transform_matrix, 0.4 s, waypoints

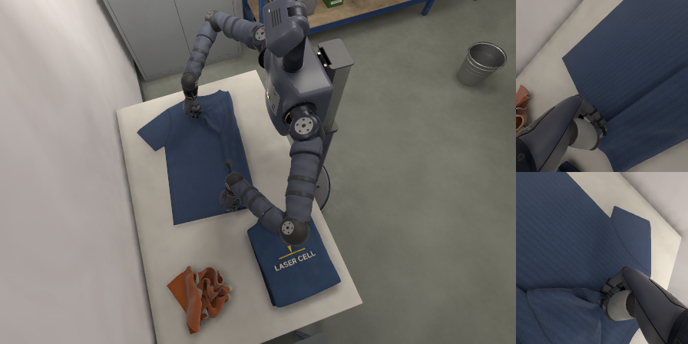R 417 -254 848, -48 -2 -88, 88 3 -48, 0, tips 11 50 120, 18 58 126, 3 60 126, -12 52 122, -28 54 109. L 361 240 842, -42 2 -91, -90 4 42, 0, tips 15 -48 120, 16 -61 126, 4 -56 124, -12 -53 122, -28 -55 110. Base. Camera 362 736 2113, -9 -42 -90, -96 28 -4
right matrix: -0.036 0.877 -0.479 0.417 0.999 0.032 -0.018 -0.254 0.000 -0.479 -0.878 0.848; gripper: 0.000; thumb: 0.011 0.050 0.120; index: 0.018 0.058 0.126; middle: 0.003 0.060 0.126; ring: -0.012 0.052 0.122; little: -0.028 0.054 0.109
left matrix: -0.051 -0.905 -0.423 0.361 -0.999 0.045 0.023 0.240 -0.002 0.423 -0.906 0.842; gripper: 0.000; thumb: 0.015 -0.048 0.120; index: 0.016 -0.061 0.126; middle: 0.004 -0.056 0.124; ring: -0.012 -0.053 0.122; little: -0.028 -0.055 0.110
base: 0.000 0.000 0.000

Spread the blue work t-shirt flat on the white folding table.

right matrix: -0.036 0.873 -0.486 0.419 0.999 0.030 -0.022 -0.255 -0.004 -0.486 -0.874 0.835; thumb: 0.020 0.073 0.107; index: 0.020 0.036 0.116; middle: 0.005 0.047 0.120; ring: -0.012 0.053 0.122; little: -0.028 0.055 0.109
left matrix: -0.042 -0.878 -0.476 0.364 -0.999 0.036 0.022 0.242 -0.003 0.477 -0.879 0.832; thumb: 0.020 -0.072 0.106; index: 0.019 -0.038 0.116; middle: 0.005 -0.048 0.121; little: -0.028 -0.056 0.110
base: 0.001 0.000 0.000
